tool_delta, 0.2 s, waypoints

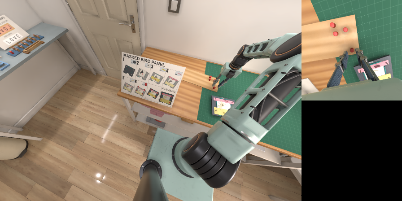R 521 636 481, 0 100 -1, 94 0 -35, 30. Base. Head 20 62. Camera 1515, 0 88 47, 100 0 0

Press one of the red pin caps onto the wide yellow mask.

R501502518 B500500500
